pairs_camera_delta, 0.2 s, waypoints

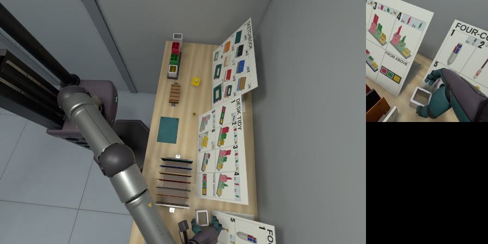R 85 402 684, -4 2 100, 100 -5 4, 63, tips 15 8 124, 23 86 125, 6 86 125, -10 40 66, -22 40 59. Base. Camera 881, 1 -36 -93

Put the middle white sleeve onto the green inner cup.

position x=+0 y=+3 z=+9 rotation rx=+2.2 ry=+0.1 rz=+0.0 grip=-1 thumb thumb_x=+0 thumb_y=+1 thumb_z=+0 middle middle_x=+0 middle_y=-1 middle_z=+0 ring ring_x=+0 ring_y=+0 ring_z=+0 little little_x=+0 little_y=+0 little_z=-1 | base forward=+0 left=+0 turn_left=+0.0
